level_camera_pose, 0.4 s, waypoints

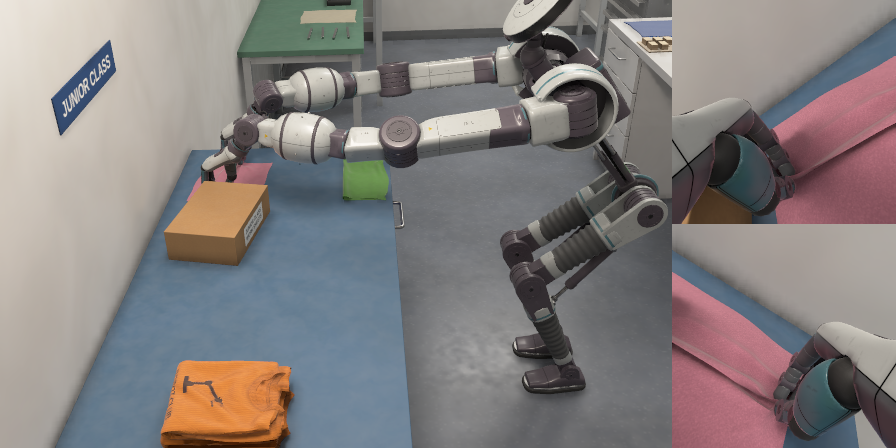R -374 1073 2263, -1 100 0, -100 -1 9, 0, tips 22 52 150, 29 69 153, 6 69 152. L -398 1073 2037, -1 100 0, 100 1 -9, 0, tips 22 -51 151, 29 -68 153, 6 -65 152. Base. Camera 1892, -2 51 86, 100 4 0
R407768816499600500400499509000t500500500i500500500m500500500 L400768759499600500600501491000t500500500i500500500m500500500 B500500500

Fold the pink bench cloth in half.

R407769816499600500400500509000t502518493i499486495m500495498 L400769759499600500600501491000t502481493i500515494m500504499
